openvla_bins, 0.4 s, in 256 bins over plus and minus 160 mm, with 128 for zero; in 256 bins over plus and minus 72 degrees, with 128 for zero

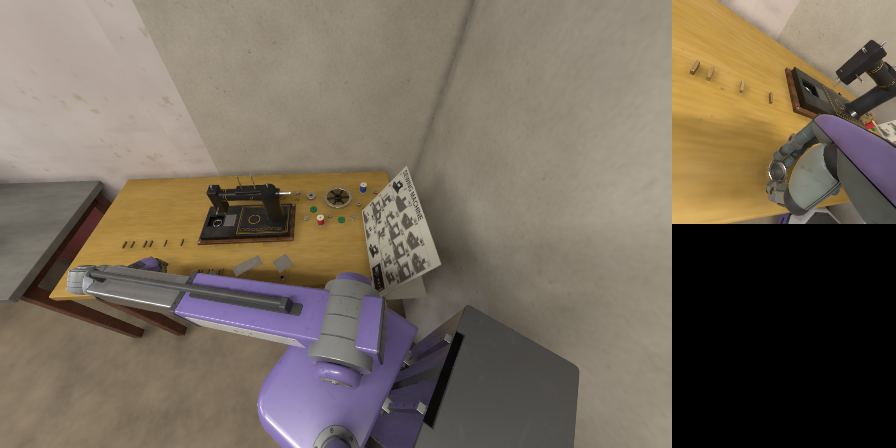R -655 191 891, 0 61 80, 46 -71 54, 24, tips 15 25 122, 24 64 123, 6 65 123, -8 29 71, -17 31 63. Base. Head -55 53. Camera 1669, 0 -60 -80

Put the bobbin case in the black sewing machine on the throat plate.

147 107 118 128 134 138 26 128 128 128 128 128 128 128 128 128 128 128 128 128 128 128 128 128 128 128 128
